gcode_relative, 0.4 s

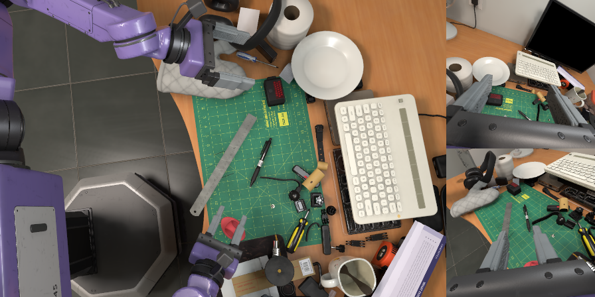R 469 26 148, 45 73 -52, 85 -53 0, 42. L 534 321 307, 88 -16 -44, -7 -97 22, 94. Camera 458 50 1015, 2 15 -99, 99 -14 0

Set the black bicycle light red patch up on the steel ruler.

T2 G91 G1 X29.4 Y0.4 Z-93.7 A4.5 B4.7 C3.3 S94.0
